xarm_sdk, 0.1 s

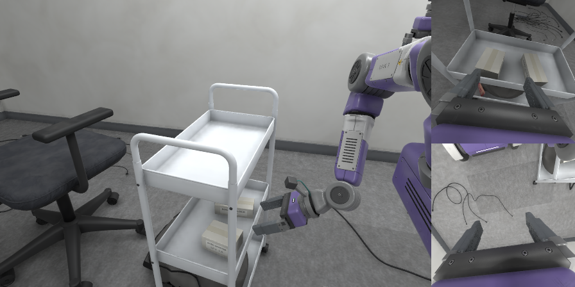R 476 67 820, 0 0 -100, 0 100 0, 94. L 202 442 443, 5 84 -54, 100 -7 -2, 94. Camera -383 400 977, 85 25 -46, 28 -96 -2
right.set_servo_cartesian([476.4, 67.4, 819.8, -180.0, 0.0, -180.0])
right.set_gripper_position(850)
left.set_servo_cartesian([202.2, 442.5, 442.9, -177.8, -57.5, 84.3])
left.set_gripper_position(850)

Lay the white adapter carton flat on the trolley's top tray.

right.set_servo_cartesian([476.5, 67.5, 820.1, -180.0, 0.0, -180.0])
left.set_servo_cartesian([174.9, 458.7, 435.4, -178.4, -55.1, 79.8])
